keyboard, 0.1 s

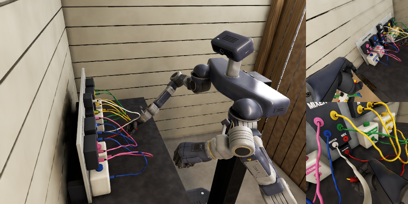R -144 930 1144, -29 64 -71, -82 21 53, 4, tips 14 33 124, 16 59 125, 7 45 63, -10 43 56, -22 42 51. L 119 573 552, -17 96 21, 96 22 -20, 12, tips 15 -28 124, 16 -66 125, 6 -44 75, -10 -40 66, -21 -39 59. Base. Camera 1014, 1 51 86, 100 -2 0

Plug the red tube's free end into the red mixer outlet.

R> a8 r2 w2 k1 e1 l1 x4 L> x1
